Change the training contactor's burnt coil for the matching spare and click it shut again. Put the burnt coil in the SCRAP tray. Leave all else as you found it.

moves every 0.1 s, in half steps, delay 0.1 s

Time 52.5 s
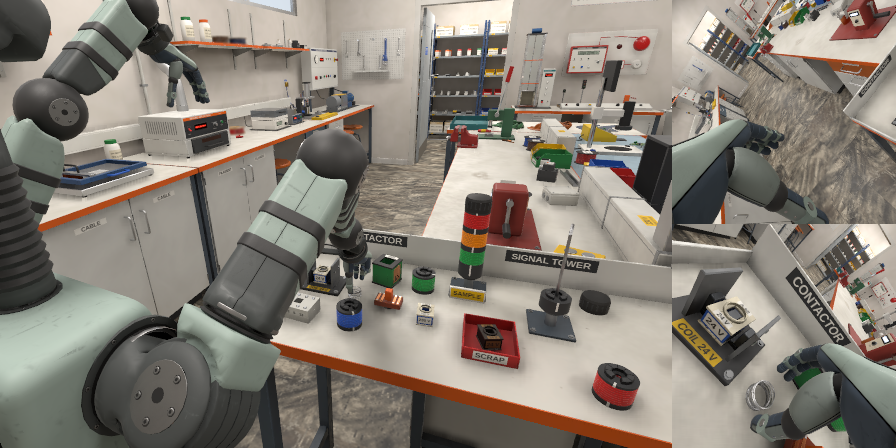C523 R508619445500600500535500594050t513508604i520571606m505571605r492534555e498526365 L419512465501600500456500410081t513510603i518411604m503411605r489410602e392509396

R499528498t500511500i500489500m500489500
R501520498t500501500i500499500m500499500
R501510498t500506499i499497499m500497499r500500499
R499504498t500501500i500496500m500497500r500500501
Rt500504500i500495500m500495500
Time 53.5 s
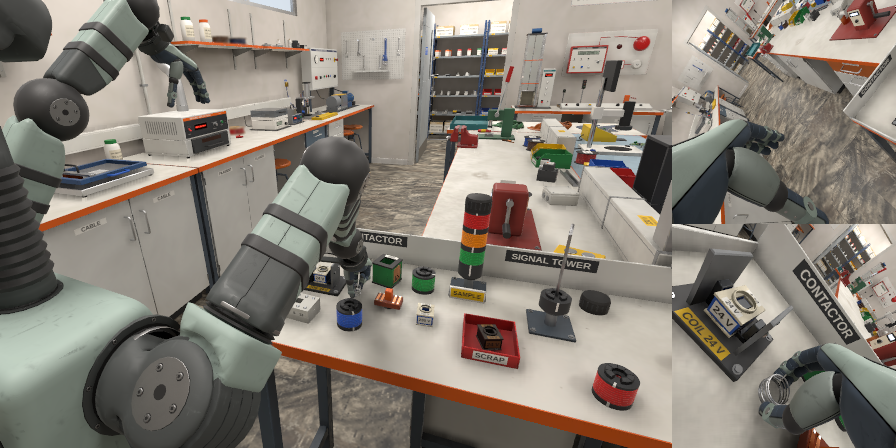C523 R508622445500600500535500594027t513521604i520561605m505560605r492534554e498529367 L419512465501600500456500410081t513510603i518411604m503411605r489410602e392509396

R494410500
R476408512r500500498
R455420527r500500498
R434450545
R421482556m500496498r500500498
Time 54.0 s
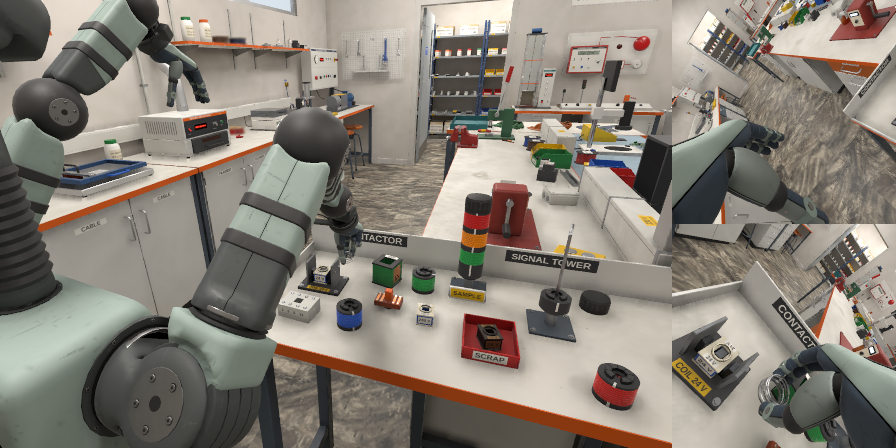C523 R501600450500600501535500593027t513520604i520560605m505559605r492534550e492519362 L419512464501600500456500410081t513510603i518411604m503411605r489410602e392509396

R429516547
R452536531
R478542513r500501499
R493536502
R501522498
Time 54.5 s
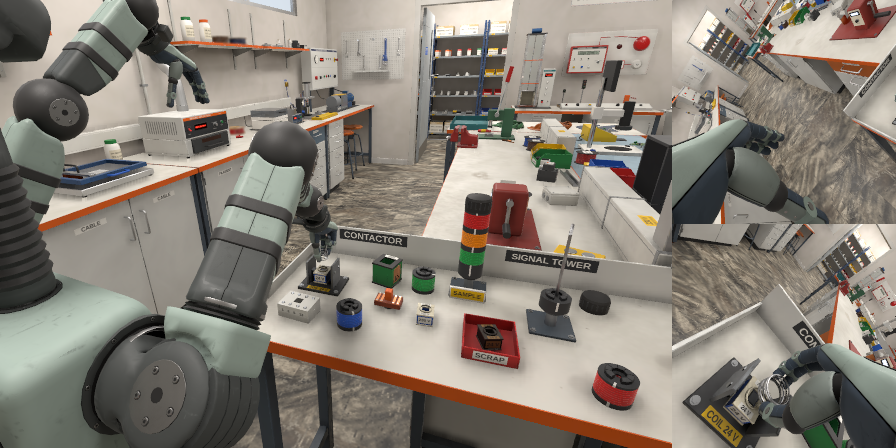C523 R488607459500600500535500593027t513520604i520560605m505559605r492534548e482524372 L419512465501600500456500410081t513510603i518411604m503411605r489410602e392509396

hold
R499500496r500501499
hold
R501498498
R501500498
R502510499
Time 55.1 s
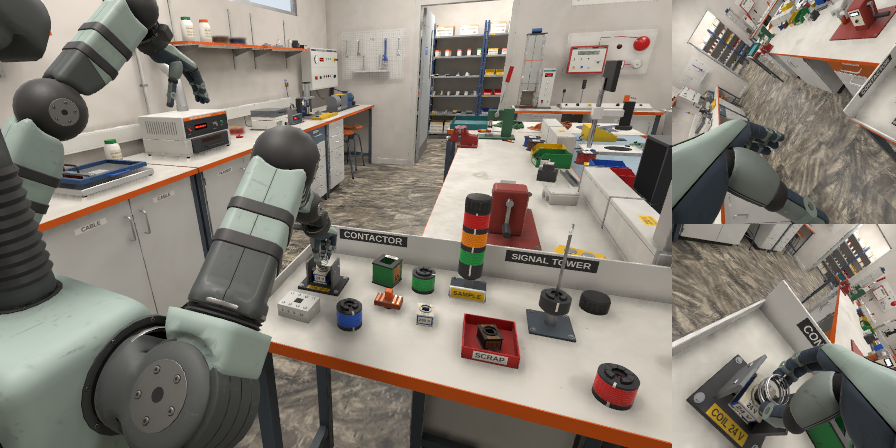C523 R488609459500600500535500594027t513520604i520560605m505559605r492536547e482525373 L419512465501600500456500410081t513510603i518411604m503411605r489410602e392509396

R502520499
R502522499
R501518498
R501510498
R501502498
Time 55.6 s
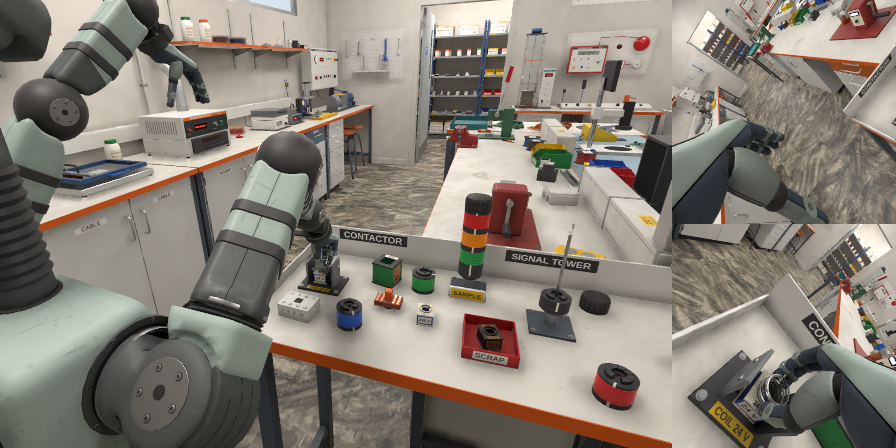C523 R488614459500600500535500594027t513520604i520560605m505559605r492536547e483528374 L419512465501600500456500410081t513510603i518411604m503411605r489410602e392509396

hold
hold
R501498498t500507498i499495499m500497499
R501496498t500502500i500498500m500499500
Rt500499500i500501500m500501500
hold
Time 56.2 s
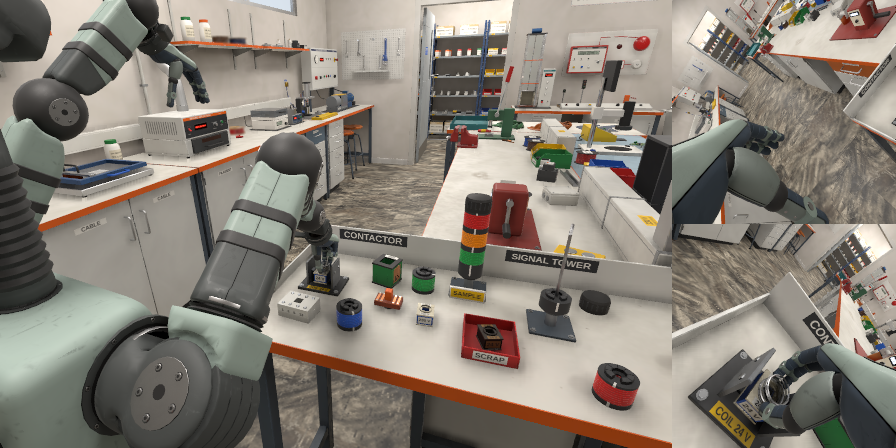C523 R489614459500600500535500594027t513519604i520560605m505559605r492536547e483528375 L419512465501600500456500410081t513510603i518411604m503411605r489410602e392509396

Ri500501500m500501500
Rt500499500i500501500m500501500
R499496498t500497500i500503500m500503500
R499490498t500493500i500506500m500507500r500499502
R499474498t500490500i500509500m500510500r500499504
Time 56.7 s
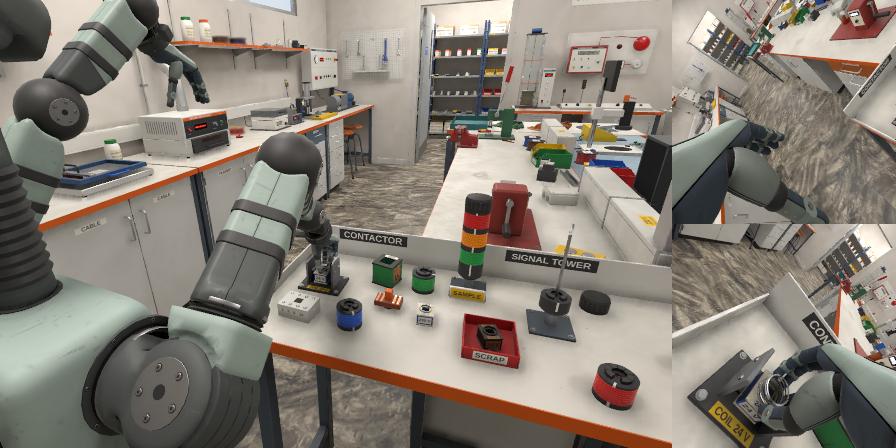C523 R489614459500600500535500594032t513517604i520562605m505562605r492536547e483528375 L419512465501600500456500410081t513510603i518411604m503411605r489410602e392509396

R501458496t500488500i500511500m500511500r500499505
R509442490t500490500i500509500m500509500r500499505
R522434481r500499504
R547454465e532476465
R571480453500502500500r500500502e550486461
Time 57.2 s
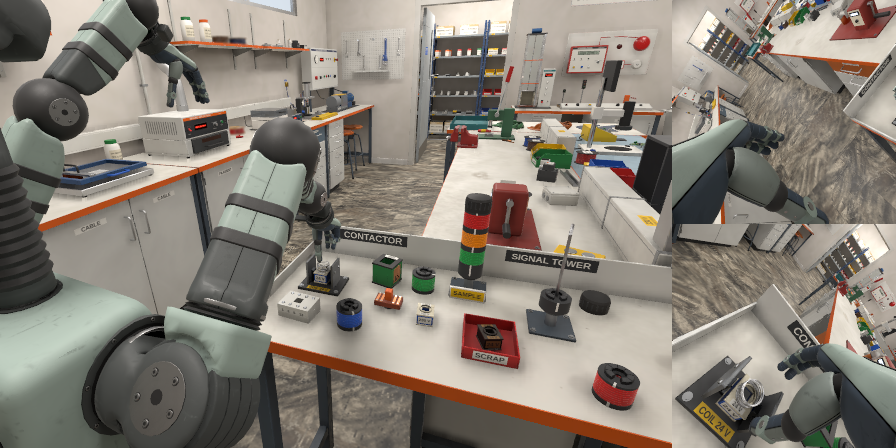C523 R491602458500600500535500594059t512504604i520576606m505575605r492534554e483522369 L419512465501600500456500410081t513510603i518411604m503411605r489410602e392509396

R580496447
R579500444
R579500444
R577502444
R572512449
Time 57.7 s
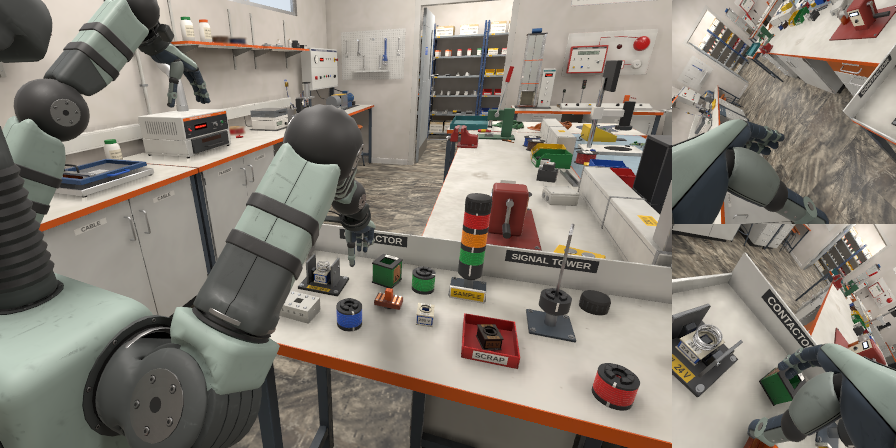C523 R512599444500600500536500593061t512502604i520576606m505576605r492534556e497518357 L419512465501600500456500410081t513510603i518411604m503411605r489410602e392510396

R564526455
R546542469
R526552480
R511550490
R503540497500502500500
